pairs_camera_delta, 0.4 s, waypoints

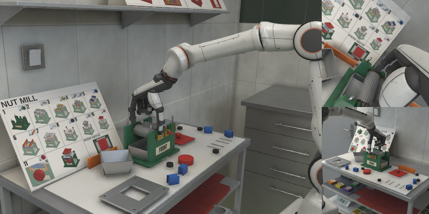R -54 65 1212, -2 96 27, -80 -17 58, 68, tips 21 5 177, 22 128 178, 9 62 98, -14 57 86, -31 57 78. Base. Camera 530, 2 -96 -27

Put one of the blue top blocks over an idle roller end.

position x=+1 y=-21 z=-6 grip=-2 thumb thumb_x=+0 thumb_y=+1 thumb_z=+0 index index_x=-1 index_y=-1 index_z=+0 middle middle_x=+0 middle_y=+1 middle_z=+6 ring ring_x=+0 ring_y=+0 ring_z=+4 little little_x=+1 little_y=-2 little_z=+5 | base forward=+0 left=+0 turn_left=+0.0
